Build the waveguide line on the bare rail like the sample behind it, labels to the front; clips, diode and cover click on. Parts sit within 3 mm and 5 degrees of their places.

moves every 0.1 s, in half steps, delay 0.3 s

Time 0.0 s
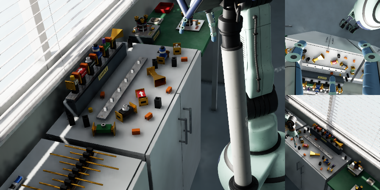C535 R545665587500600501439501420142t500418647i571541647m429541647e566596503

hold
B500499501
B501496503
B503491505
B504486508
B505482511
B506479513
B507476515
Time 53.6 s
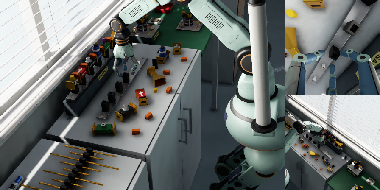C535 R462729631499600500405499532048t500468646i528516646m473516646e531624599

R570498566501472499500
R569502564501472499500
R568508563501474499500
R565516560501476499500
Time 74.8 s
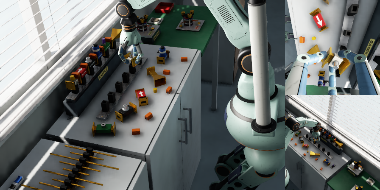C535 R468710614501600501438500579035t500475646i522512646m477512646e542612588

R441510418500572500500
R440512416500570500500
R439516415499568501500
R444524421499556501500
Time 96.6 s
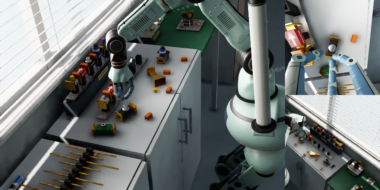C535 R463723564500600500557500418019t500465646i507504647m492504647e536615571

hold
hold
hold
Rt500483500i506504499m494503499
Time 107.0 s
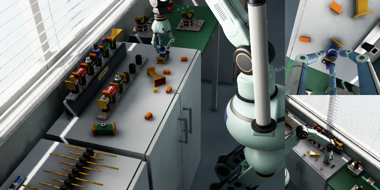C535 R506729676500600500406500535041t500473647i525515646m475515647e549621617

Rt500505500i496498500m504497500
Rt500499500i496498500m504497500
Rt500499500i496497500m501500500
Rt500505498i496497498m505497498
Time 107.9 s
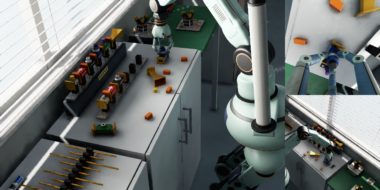C535 R506734676500600500406500535027t500480647i519511646m481511646e548622618

R486436485t500513494i485491492m516490491
R470432471t500514493i483490490m518490490
R452442452t500515493i482490490m519489490
R438460437
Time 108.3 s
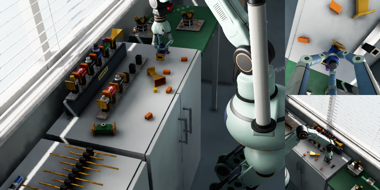C535 R505725675500600500406500535026t500480646i519511646m481511646e549619615

R431474430
R427482429
R428490427
R428494427
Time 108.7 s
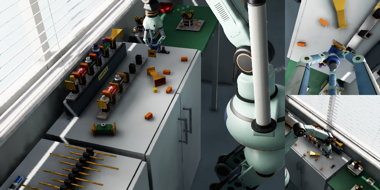C535 R492715662500600500406500535026t500480646i518511646m481511646e547616607

R430496429500500500500
R430498429
R428498430
R435502435
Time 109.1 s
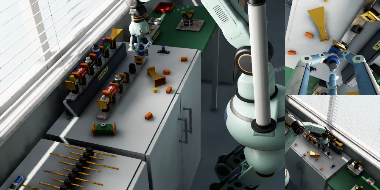C535 R476714646500600500406500535026t500480646i518511646m481511646e541617601

R452506449
R470510468
R485506487
R496500496
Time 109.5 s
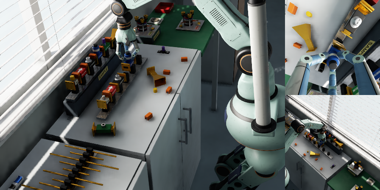C535 R463715632501600501406500535026t500480646i518511646m481511646e535620597

hold
hold
R499504496i482491490m519490489
R496510490
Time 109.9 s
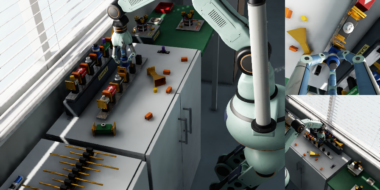C535 R461716630500600500406500535026t500480646i518511646m481511646e533621596

R496512490
R499512496
R500512500
R500512500
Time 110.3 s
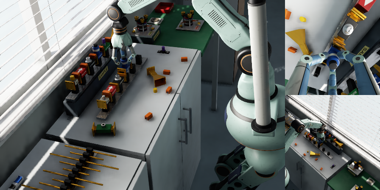C535 R460718628500600500406500535026t500480646i518511646m481511646e533622596

R500510500
R500510500
R500512500
R500512500
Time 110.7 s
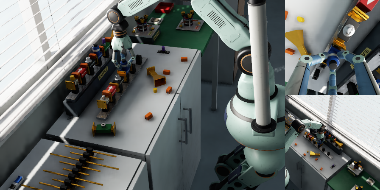C535 R460721628500600500406500535026t500480646i518511646m481511646e532623596

hold
R501504501
Rm519491490
hold
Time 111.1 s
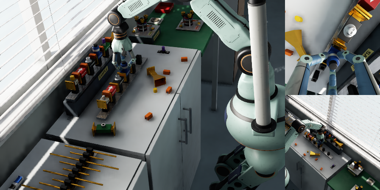C535 R460723628500600500406500535026t500481646i518511646m482511646e531623596

R500506500t500511495i486493494m515493493
Rt500504498i495498498m505497498
Rt500499500i501500500m499500500
Rt500497500i503501500m497501500
Rt500495500i504502500m496502500
Rt500489500i508504500m492504500
Rm494503500
Rt500494500i504502500
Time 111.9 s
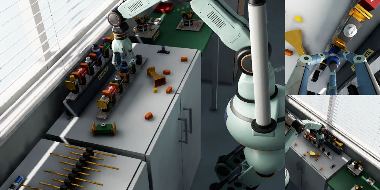C535 R460724628500600500406500535031t500478646i521512646m479512646e531624596

hold
hold
R500496500
R500474500
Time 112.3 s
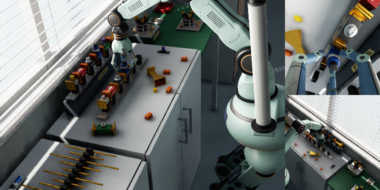C535 R460724628500600500406500535046t500469646i527516646m473516646e531624596

R499450496
R495438474500492500500i500500501
R489438450500482500500
R482450423500466500500
R479466405500450500500
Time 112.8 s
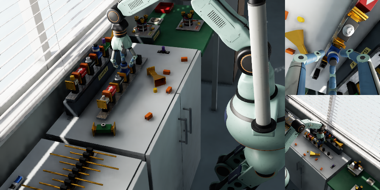C535 R460716627500600500406500535047t500469646i527516646m473516646e533620594

R477478398500442500500
R477486395499440499500
R476492393499440499500
R477496395499440501500
